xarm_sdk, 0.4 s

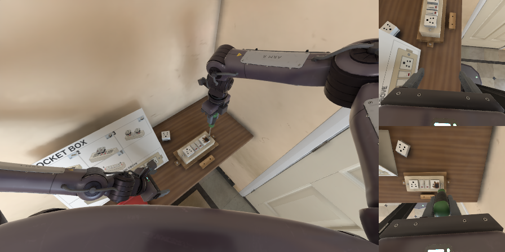R 543 -66 205, 0 0 -100, 72 -69 0, 29. L 292 138 92, 32 -37 -87, -75 -66 0, 88. Base. Head 4 57. Camera 125 6 774, 55 4 -84, 7 -100 0
right.set_servo_cartesian([542.9, -65.7, 204.6, 179.9, 0.0, 46.4])
right.set_gripper_position(224)
left.set_servo_cartesian([292.2, 137.8, 91.9, 179.9, -29.2, -48.5])
left.set_gripper_position(682)
base.move(0.0, 0.0, 0.0)
head.move(4.0, 56.6)

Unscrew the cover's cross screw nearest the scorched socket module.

right.set_servo_cartesian([543.3, -64.4, 201.9, 180.1, 0.0, 99.9])
right.set_gripper_position(0)
left.set_servo_cartesian([293.0, 137.9, 91.8, 179.9, -29.2, -48.5])
